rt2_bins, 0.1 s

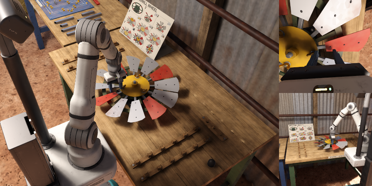R 369 309 100, 0 0 -100, -100 3 0, 48. Base. Camera -79 -660 1202, 36 58 -73, 86 -51 2

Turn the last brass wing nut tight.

0 132 135 128 128 128 128 145 128 128 128
